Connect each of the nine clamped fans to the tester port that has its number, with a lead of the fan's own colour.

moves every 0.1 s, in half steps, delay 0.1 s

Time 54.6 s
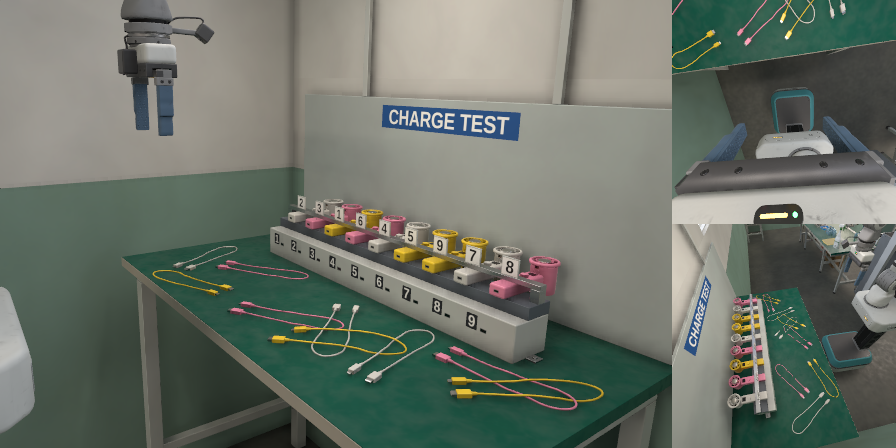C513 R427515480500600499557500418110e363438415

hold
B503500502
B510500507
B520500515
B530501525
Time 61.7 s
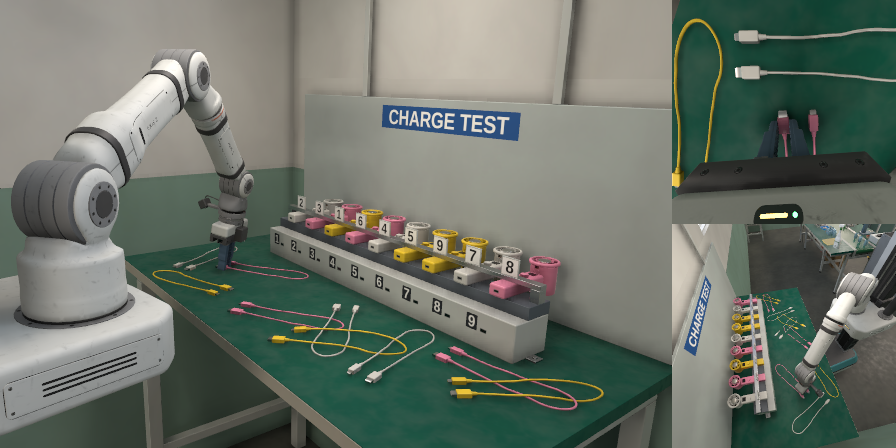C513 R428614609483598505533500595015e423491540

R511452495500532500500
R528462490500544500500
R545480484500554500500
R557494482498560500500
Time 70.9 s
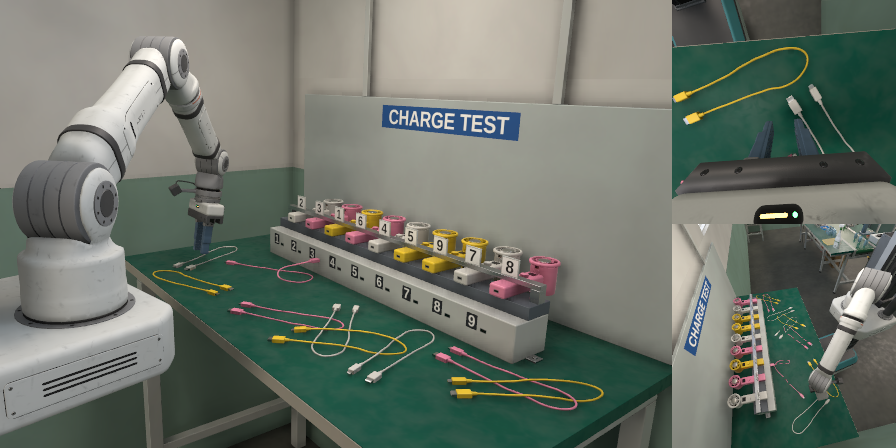C513 R414602605487599490438500578030e412486539

R471514502500448500500
R488518500500462500500
R496516499500474500500
R500510500500484500500
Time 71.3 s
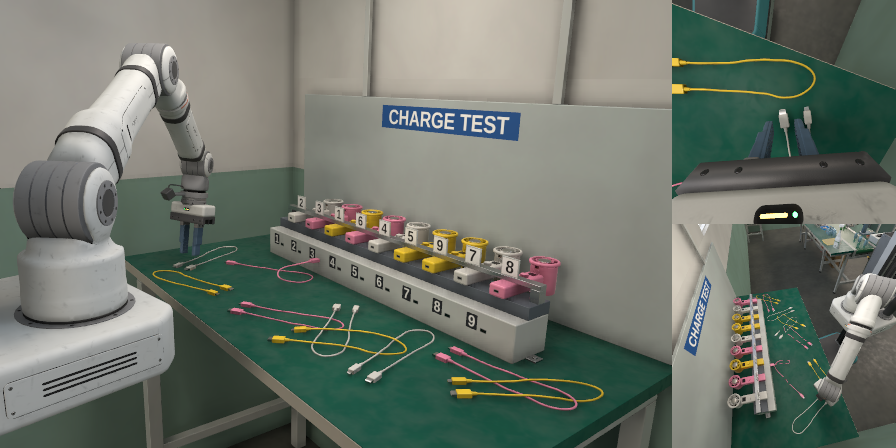C513 R406604606493599485411500545030e407490541

hold
hold
hold
R502510502
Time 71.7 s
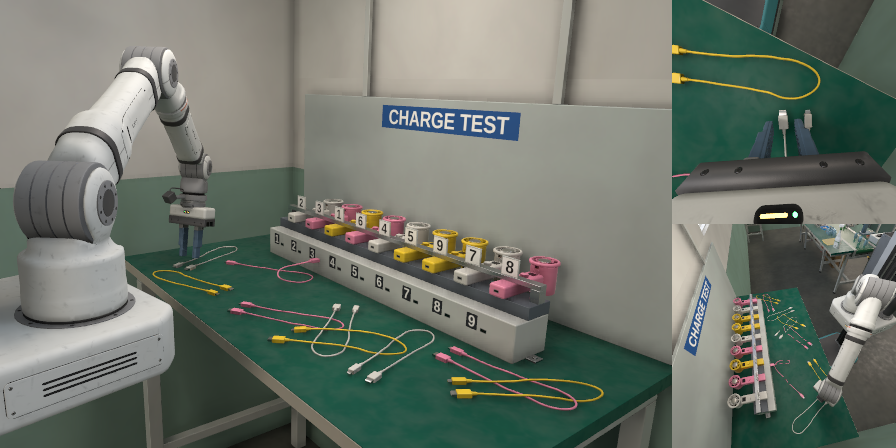C513 R406606606494599484408500538030e407491541

R503522505
R503532507
R503532507
R501528504
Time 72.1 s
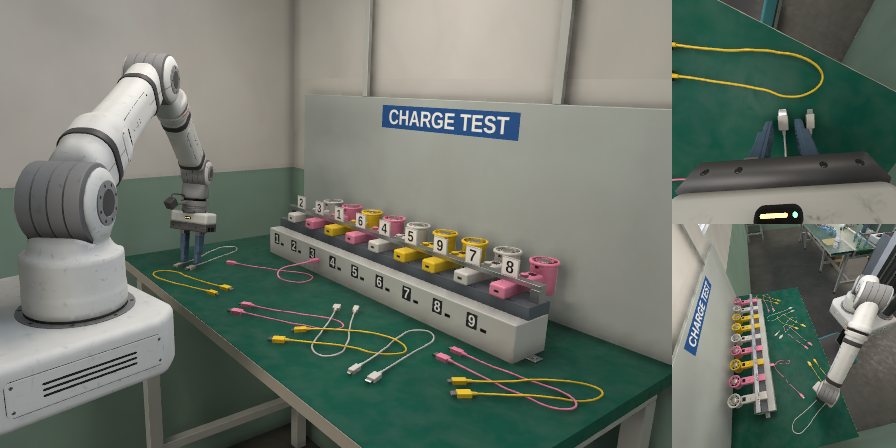C513 R407610607494599484408500539030e407494543

R500522502
R500512500
hold
R500502500500500500470
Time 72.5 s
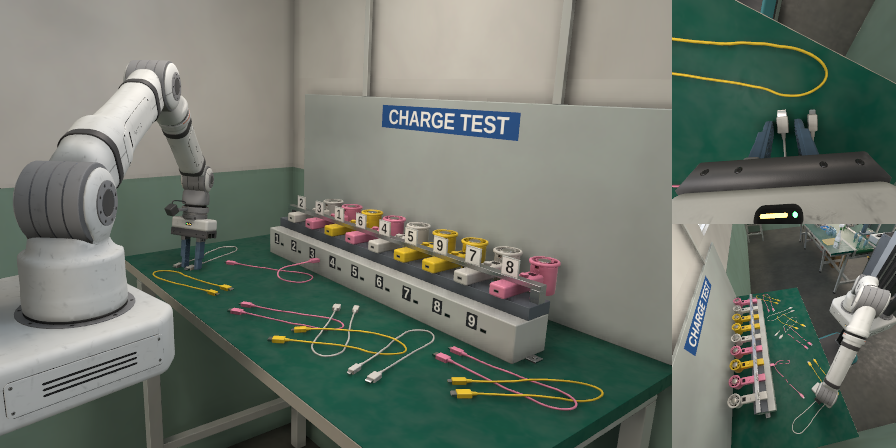C513 R407614607494599484408500539030e407497545

hold
hold
hold
hold
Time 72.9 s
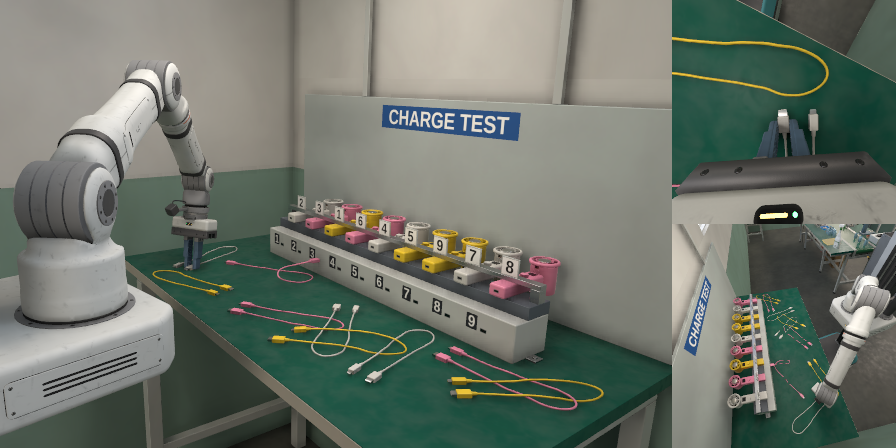C513 R407614607494599484408500539015e407497545

hold
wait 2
R498490500500504502500
R498478498500512502500
R504460499500524500500
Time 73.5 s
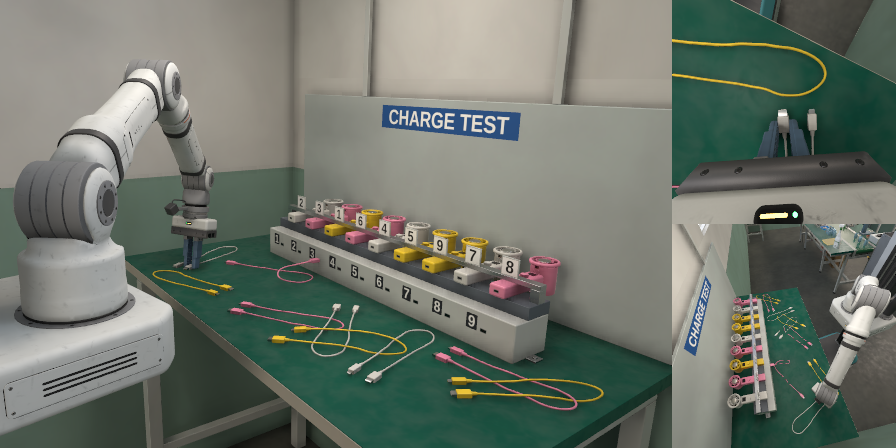C513 R407613607493599484408500539015e407497544

R510454499500534500500
R522466503500548500500
R532486503500558500500
R538496501500564500500
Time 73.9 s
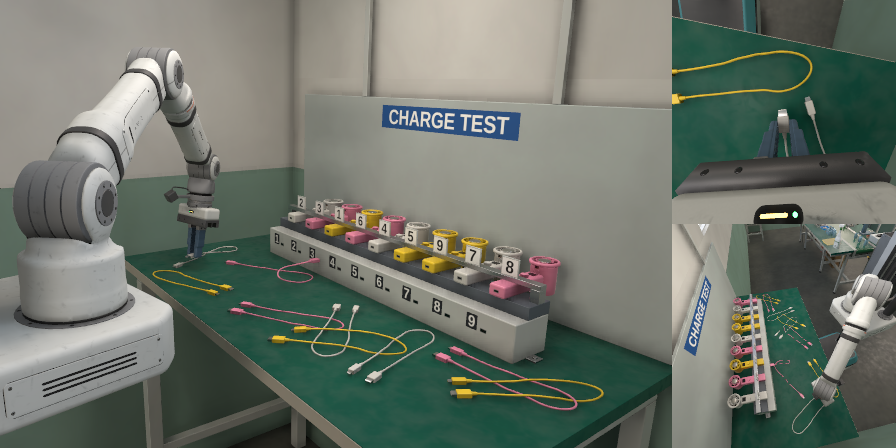C513 R409606607490599487420500560015e410491542

R538498501500564500500
R538498501500564500500
R540498504500564500500
R540498504500564500500
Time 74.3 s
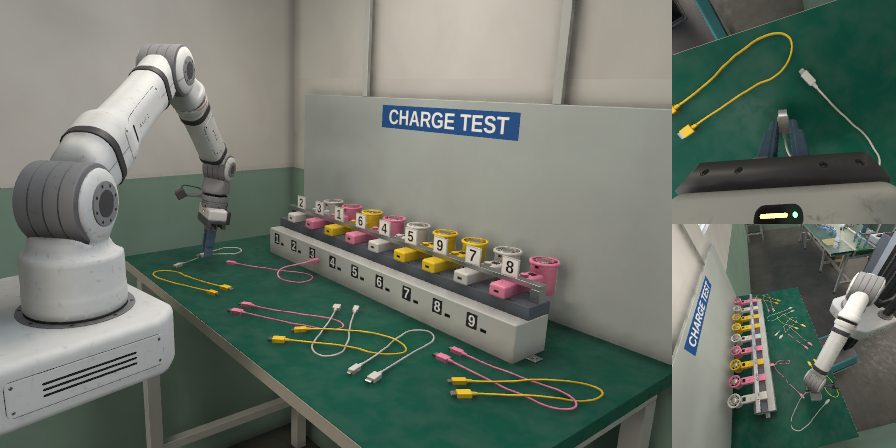C513 R418605608485599493461500592015e415489540

R538498503500564500500
R538498501500564500500
R540498502500566500500
R540498504500566500500
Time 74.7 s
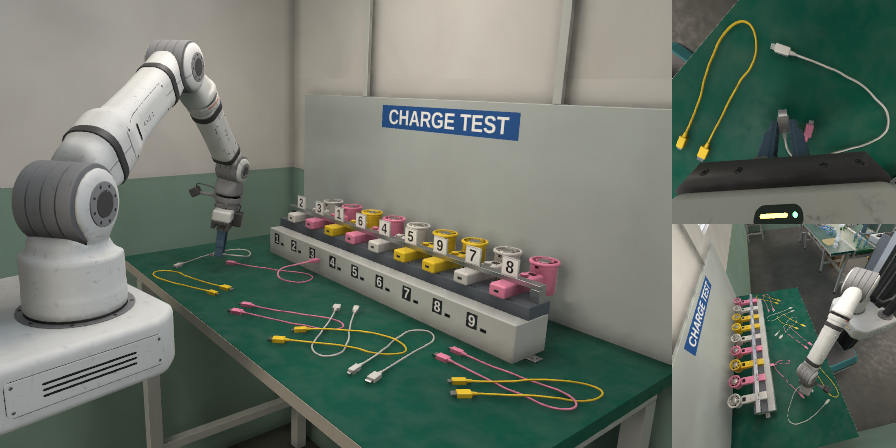C513 R425605608483599500501500600015e420487538

R540500502500564500500
R538498501500564500500
R540498504500564498500
R538498503500564500500
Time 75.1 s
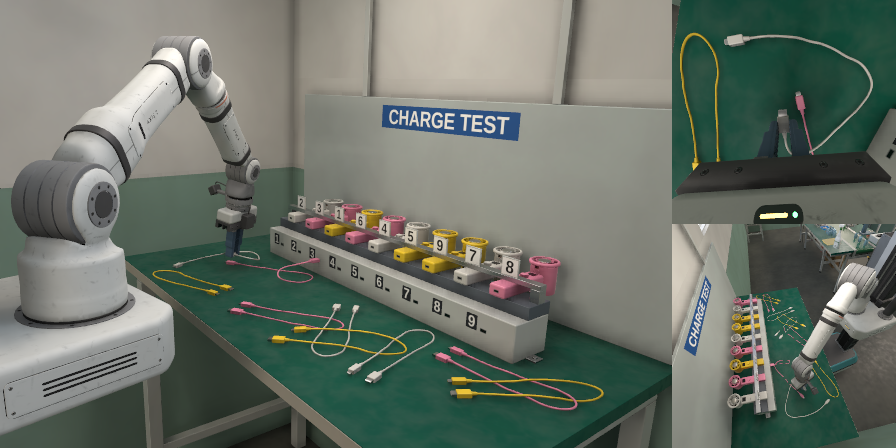C513 R434605609486599509551500586015e424486536

R538500501500564500500
R540498502500564500500
R540498502500564500500
R538498503500566500500
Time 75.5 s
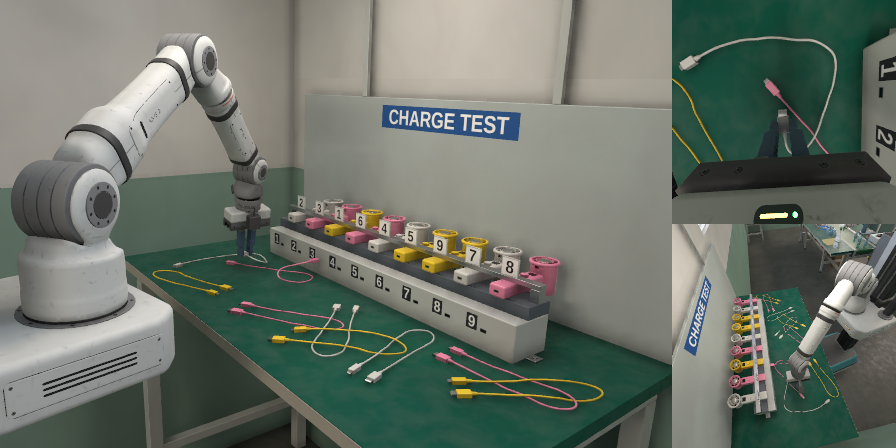C513 R442605610491599514584500554015e427485535

R538498503500566500500
R538498501498566500500
R540500502498564500500
R540500504500564500500
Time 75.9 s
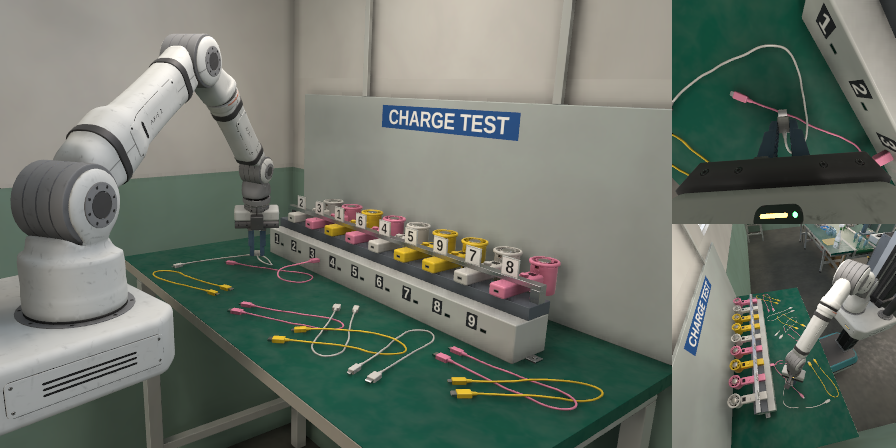C513 R450604610499599515600500509015e429485534

R538500503500564500500
R538498501500566500500
R538498501500566502500
R538498501500564502500
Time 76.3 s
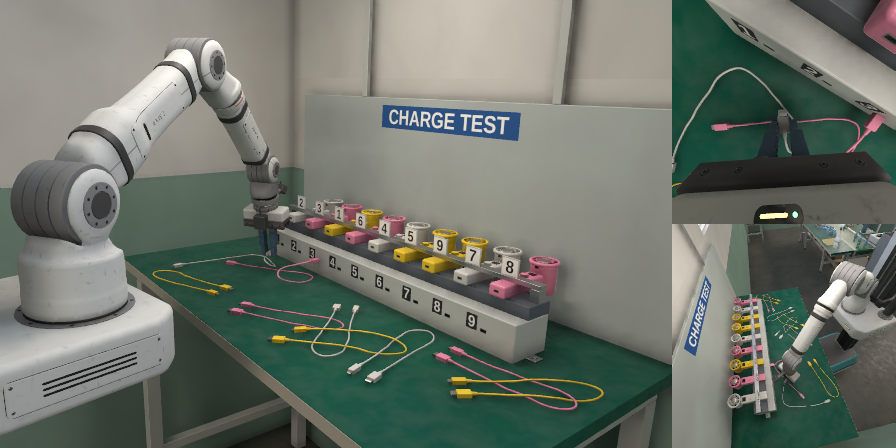C513 R458604611505599514595500469015e431487535

R538498503500562500500
R535500507500554500500
R533502511500544500500
R527502512500530500500
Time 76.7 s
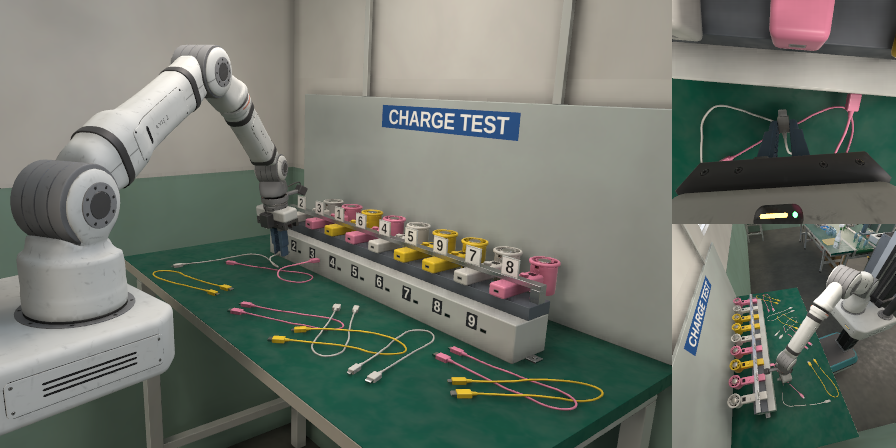C513 R466604612511599510571500429015e434490536

R519504511500520500500
R509502507
R504500503
hold
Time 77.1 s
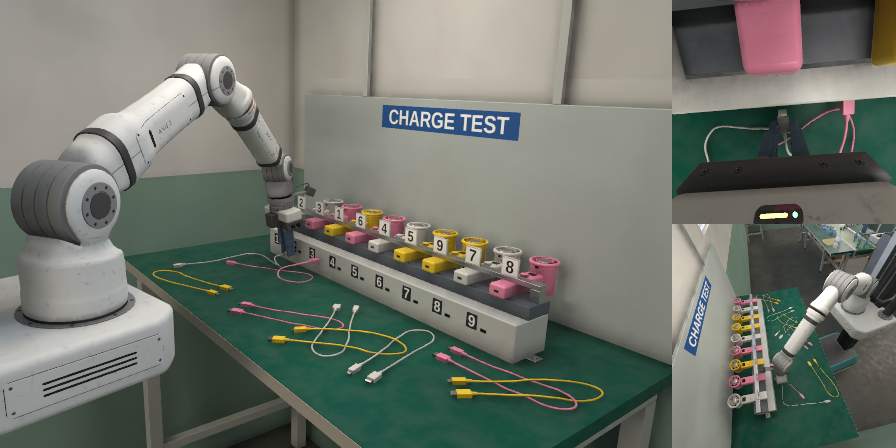C513 R470605614512599509561500421015e435493537

hold
hold
hold
hold
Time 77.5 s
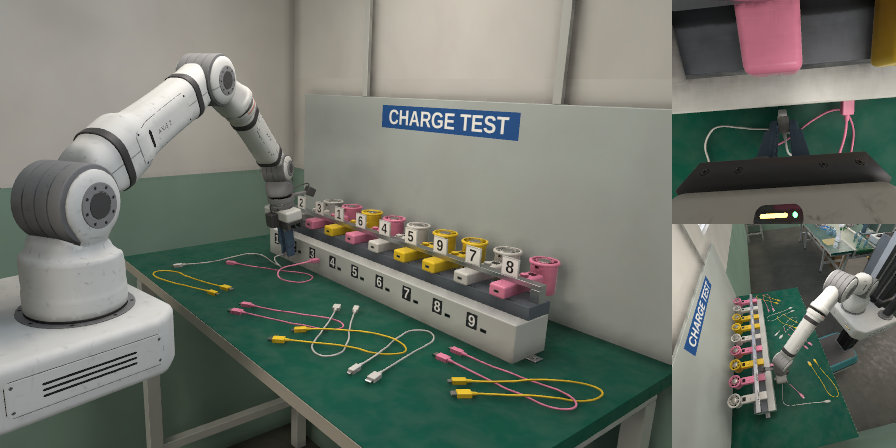C513 R470605614512599509561500421015e435493537

hold
R503500505
R507500507500502500500
R509500507
R509498505
R509498505
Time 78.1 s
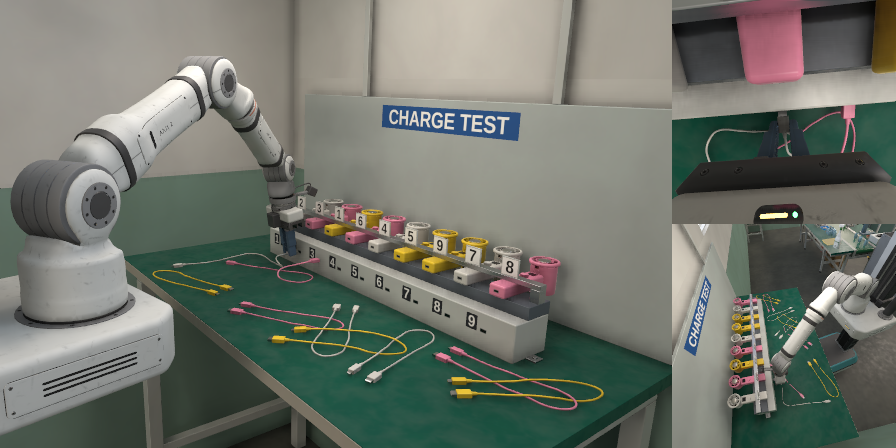C513 R471605615512599509561500420015e436495538

R509500507500500498500
R513498510
R518498515503500496500
R522498517
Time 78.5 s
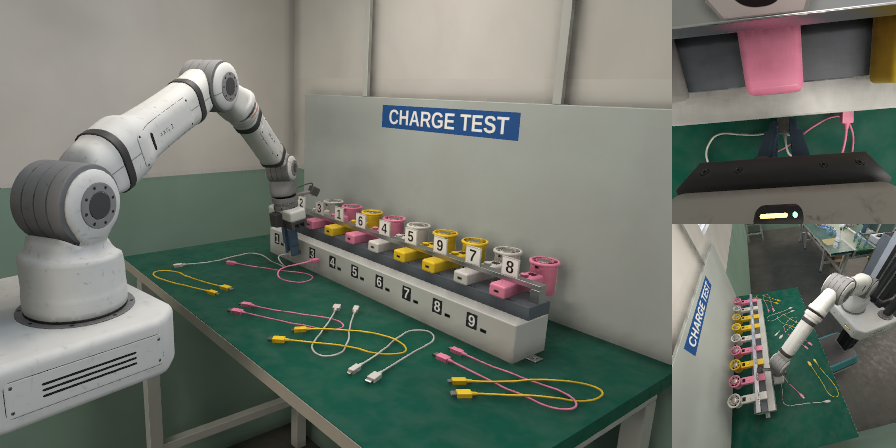C513 R472605616512599508561499420015e437497538

R522498517505500495500
R518498515
hold
hold
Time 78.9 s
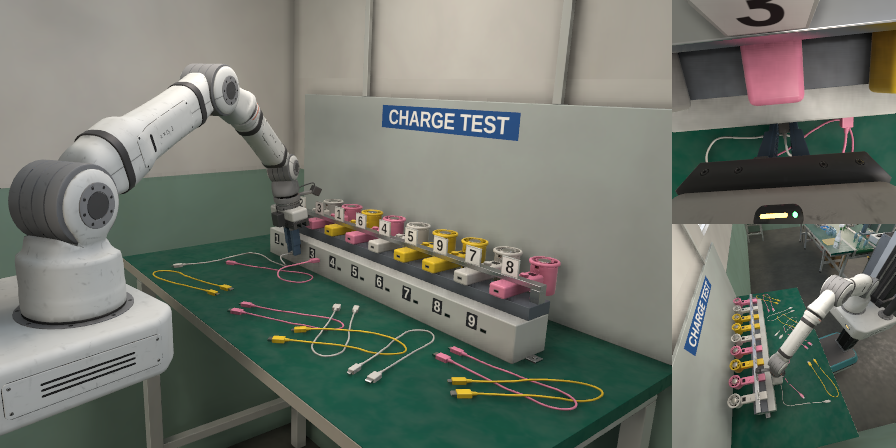C513 R474605617513599508561499420015e437498539

R511498510504500499500
R505498505
R502498502502500500500
R498498500
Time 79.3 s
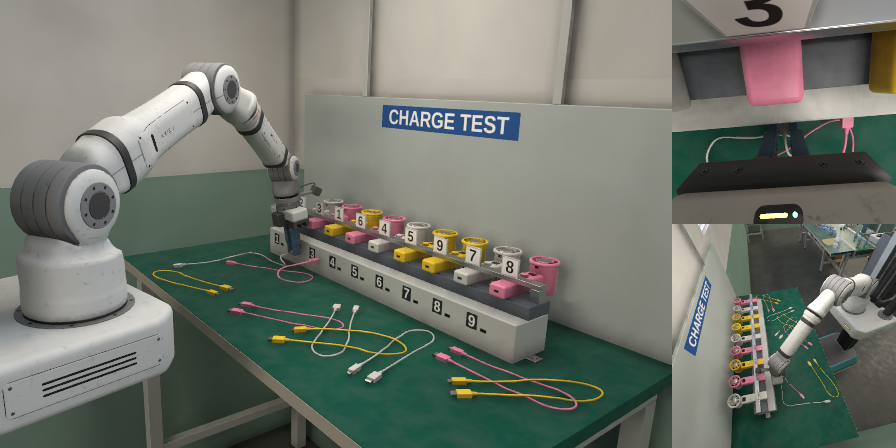C513 R474605617512599508561499420015e437498539

hold
hold
R498498500500500500515
hold
hold
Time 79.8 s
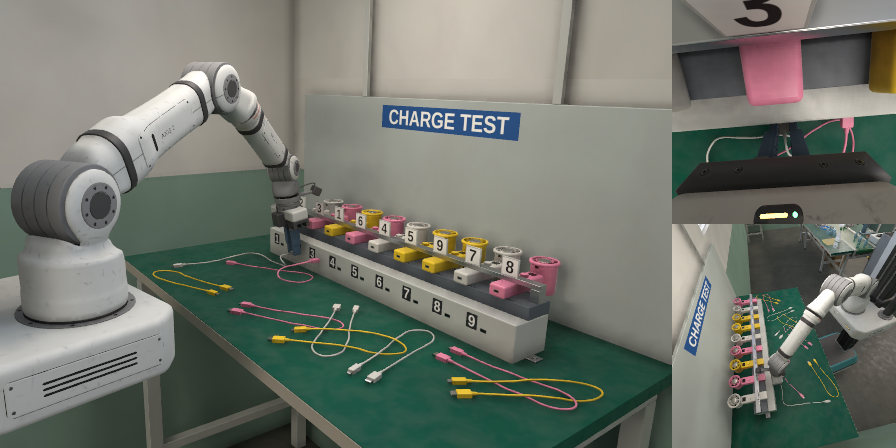C513 R474605617512599509560499420015e437497538

hold
hold
hold
R500498498500500500496
R496486497
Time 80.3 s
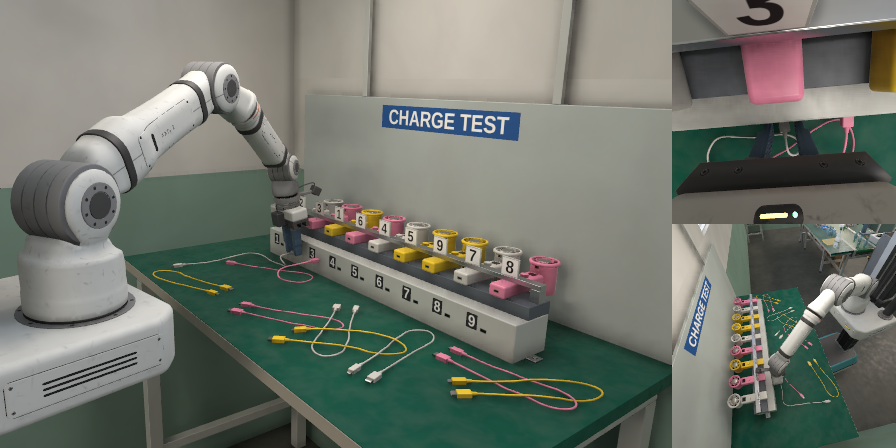C513 R473605617512599509560500420030e437497538

R492472497500496500500
R482470497500484500500
R474476498500470500500
R464488501500454500500
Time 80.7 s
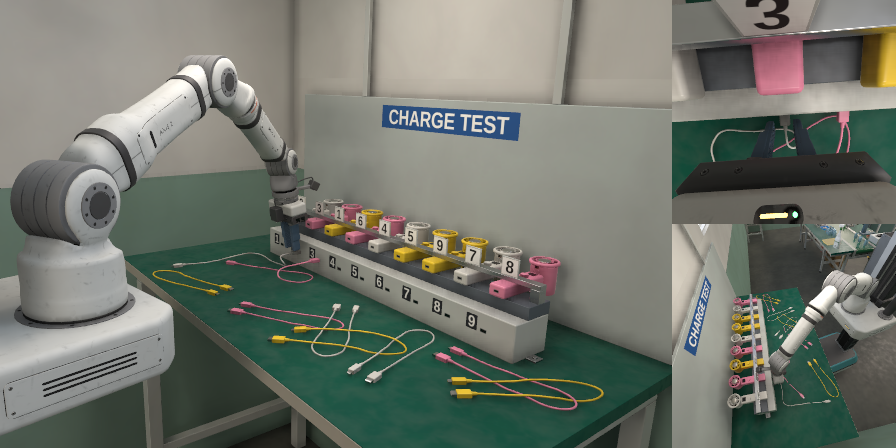C513 R472601616512599509562500422026e436494537

R457498502500444500500
R455502502500438498500
R453504503500436498500
R453502503502436500500
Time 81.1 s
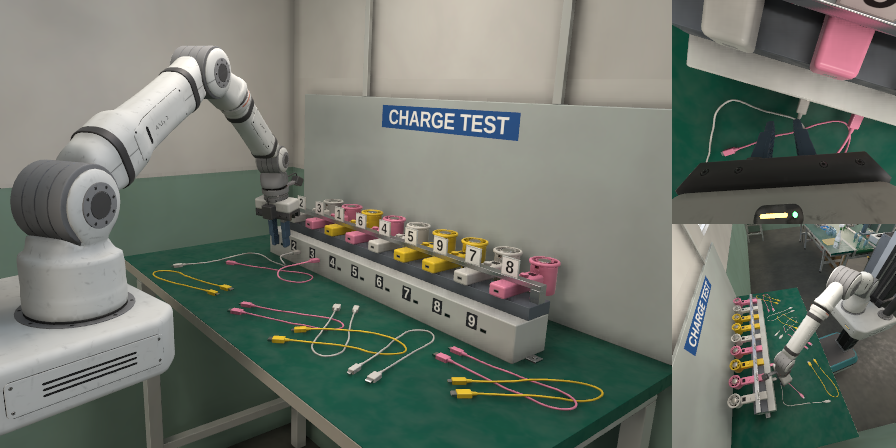C513 R463600616508599513588499452026e433490536

R453502503502438500500
R455502502500438500500
R453504501500436500500
R451504503500436500500
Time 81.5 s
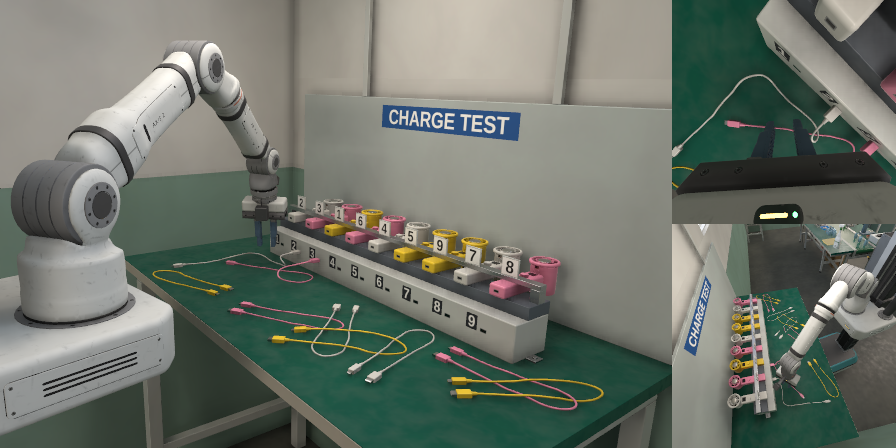C513 R455600617502599516600499490026e430488536

R453502503502438500500
R453502503500438500500
R455502504500436500500
R453504503500436500500
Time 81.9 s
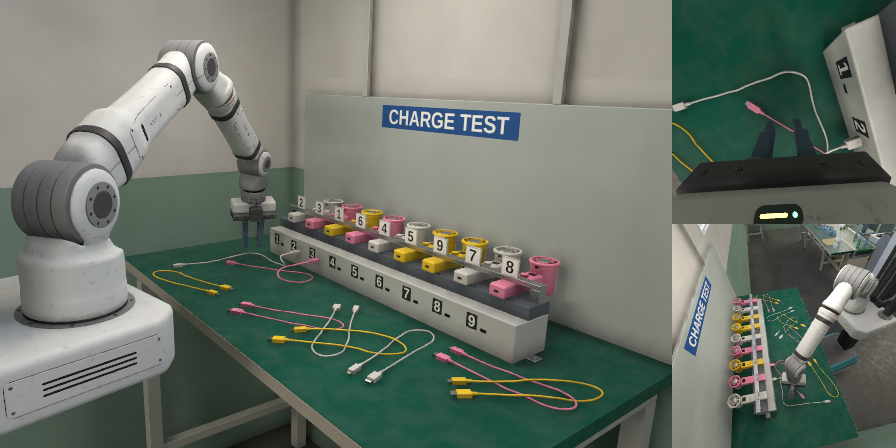C513 R444601618494599515592500540026e427488537

R453504501502436500500
R455504502502438500500
R459504502500440500500
R471512502500448500500
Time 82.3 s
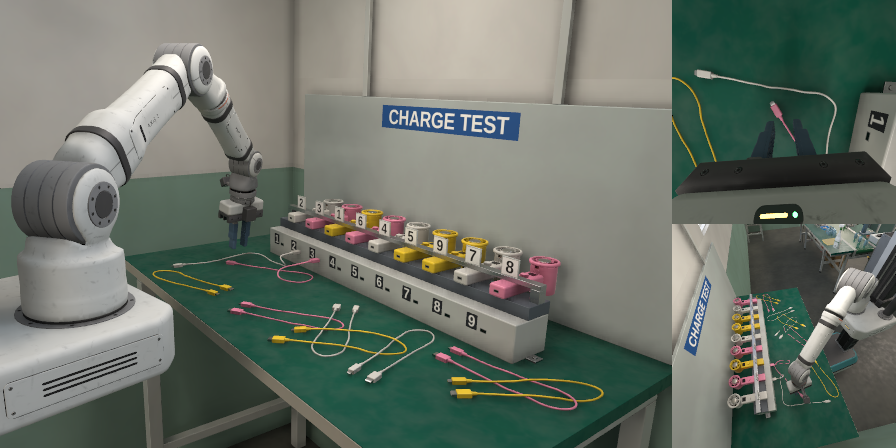C513 R435602618488599512568500573026e424489538

R484518502500456500500
R494518499500468502500
R498512502500480502500
R500506500500490500500
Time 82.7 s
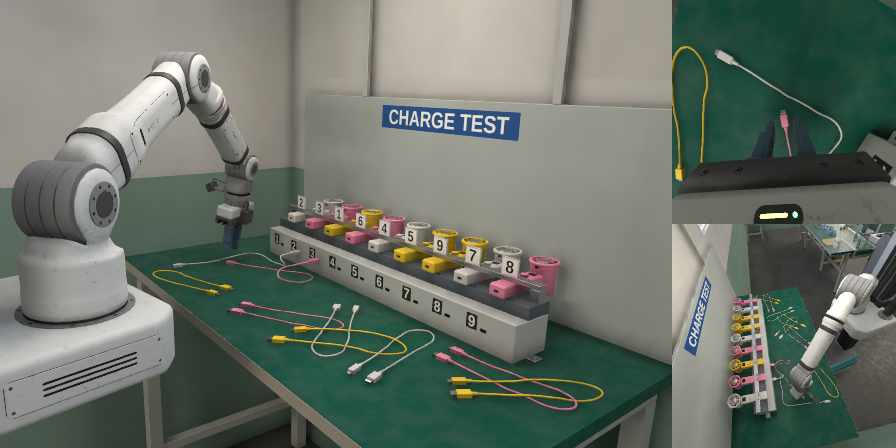C513 R430605619484598506536500593026e423493541

hold
hold
hold
R502510498500500500500
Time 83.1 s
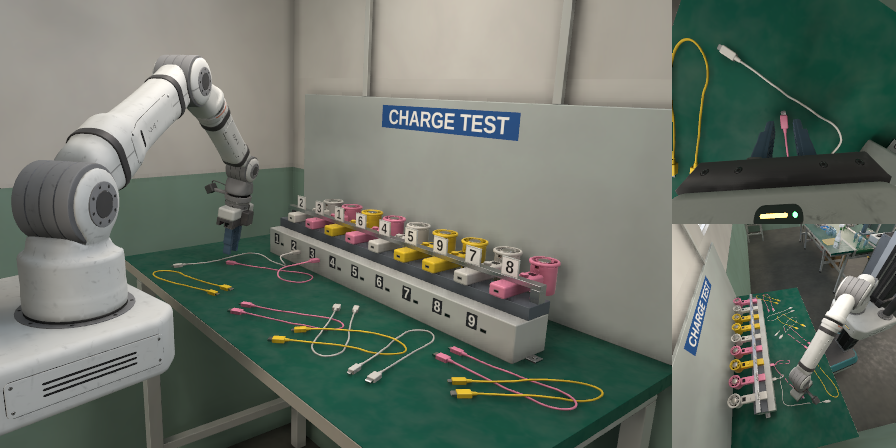C513 R430606619484598506532500595026e423494541

R504522499500498500500
R504532501500496500500
R504532503
R502530500
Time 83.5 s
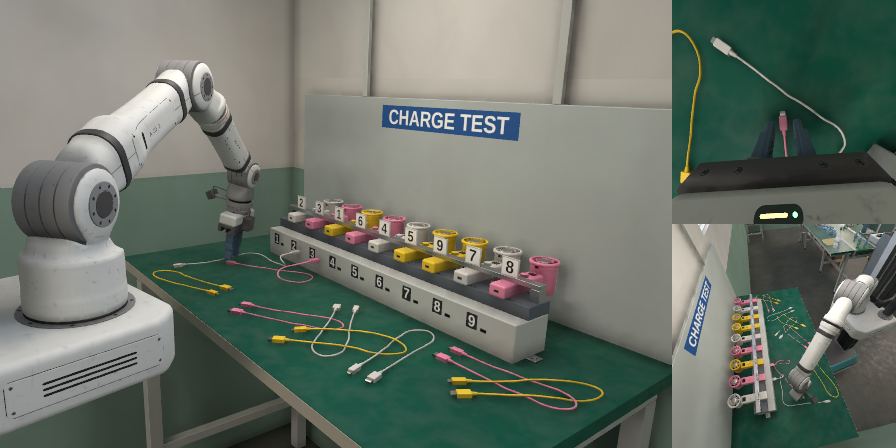C513 R431609619484598505531500595026e424497542

R502522498
hold
hold
R500502500500500500474
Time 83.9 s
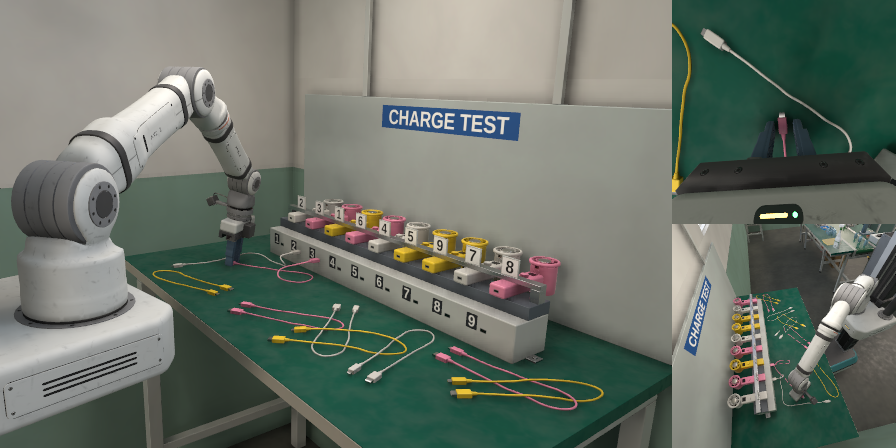C513 R431614619484598505530500595026e424500543

hold
hold
hold
hold
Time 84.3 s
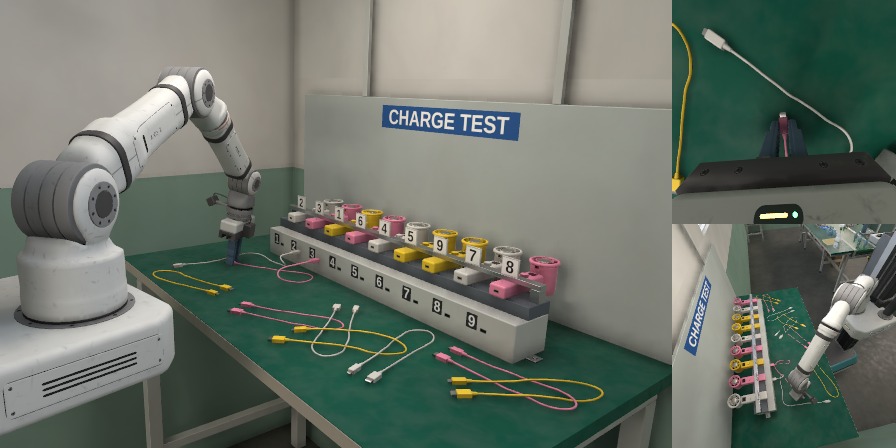C513 R431614619483598505530500595012e424500544

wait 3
R500490502500504500500
R500478500500512500500
R502460498500522500500
R508450497500532500500
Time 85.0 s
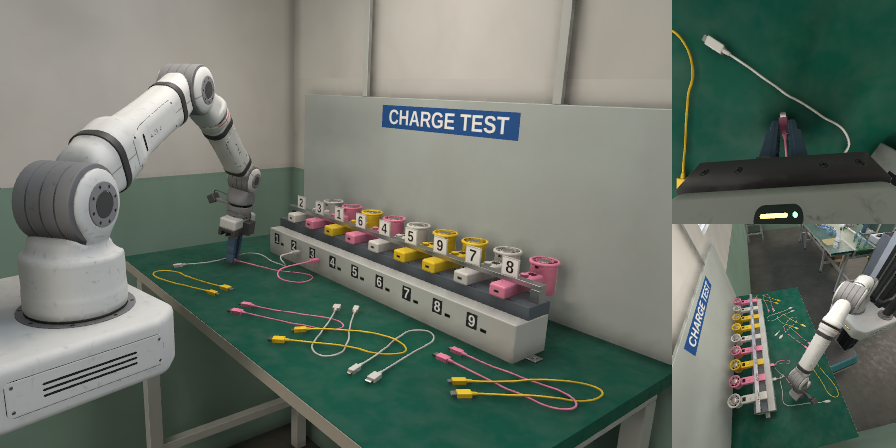C513 R431611619484598506536500593011e424498543

R524454499500546500500
R539468497500556500500
R545476496500560500500
R547476497500562500500
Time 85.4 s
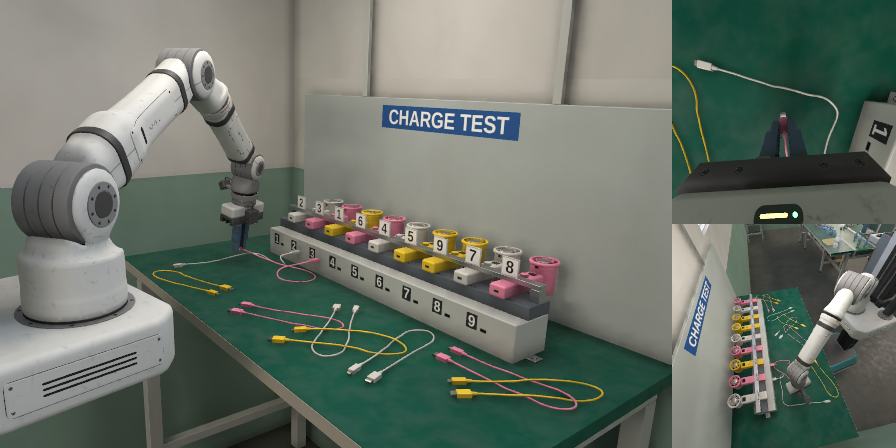C513 R437603618487599511565500576011e425491539

R547476497500564500500
R549476497500564500500
R547478497498564500500
R547478497498564500500
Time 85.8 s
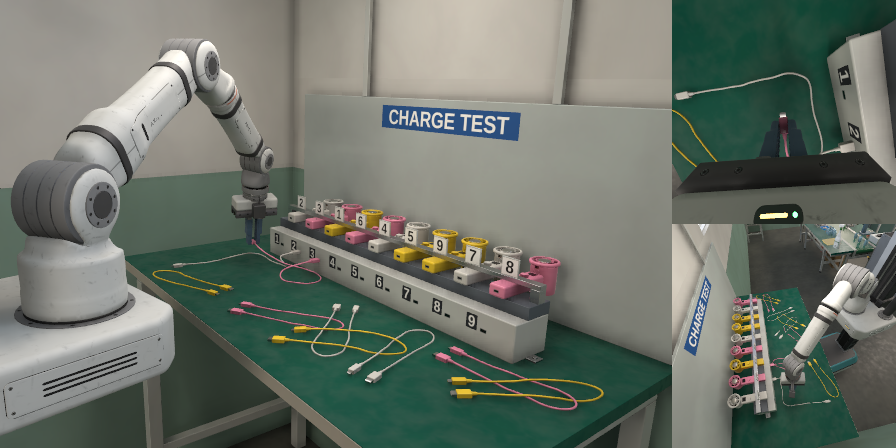C513 R447598618493599516592500539011e428487536

R547478497500564500500
R547478497500562500500
R547478497500562500500
R547478497500564500500
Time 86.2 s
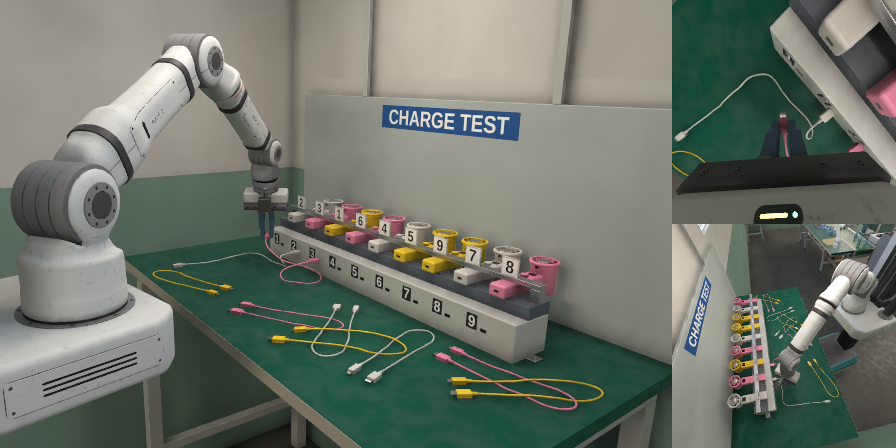C513 R456594617501599516600500495011e430485534

R547476497500564500500
R547476497500564502500
R545478496500562502500
R545480496500560500500
